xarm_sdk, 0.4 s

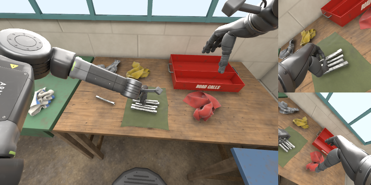R 459 -223 1152, 0 0 -100, 99 10 0, 96, tips 15 -12 123, 21 106 124, 4 106 125, -13 107 122, -28 104 102. L 486 0 860, -4 -15 -99, -99 12 3, 1, tips 18 -34 107, 19 -57 108, 6 -44 68, -10 -41 60, -21 -41 54. Base. Head 4 46. Camera 96 5 1373, 66 5 -75, 7 -100 0
right.set_servo_cartesian([459.0, -222.6, 1152.1, 179.8, -0.2, 95.9])
right.set_gripper_position(850)
right.move_thumb(14.9, -12.0, 123.1)
right.move_index(21.1, 105.6, 124.2)
right.move_middle(3.9, 106.3, 125.3)
right.move_ring(-12.5, 106.7, 121.6)
right.move_little(-28.2, 104.4, 102.2)
left.set_servo_cartesian([486.2, 0.5, 859.9, 178.5, -8.9, -96.4])
left.set_gripper_position(10)
left.move_thumb(17.7, -33.9, 106.9)
left.move_index(18.5, -56.6, 107.8)
left.move_middle(6.2, -43.7, 67.6)
left.move_ring(-9.6, -41.3, 59.8)
left.move_little(-21.3, -40.5, 54.0)
base.move(0.0, 0.0, 0.0)
head.move(4.0, 46.0)

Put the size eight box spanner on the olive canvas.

right.set_servo_cartesian([458.9, -222.9, 1152.5, 179.8, -0.2, 95.9])
left.set_servo_cartesian([465.9, 0.8, 830.2, 180.2, -12.5, -95.7])
left.set_gripper_position(1)
left.move_thumb(17.6, -37.1, 105.0)
left.move_index(18.9, -53.4, 105.8)
left.move_middle(6.2, -43.7, 66.6)
left.move_ring(-9.7, -41.2, 59.9)
left.move_little(-20.9, -40.6, 53.5)
base.move(0.0, 0.1, 0.0)
head.move(4.1, 46.1)
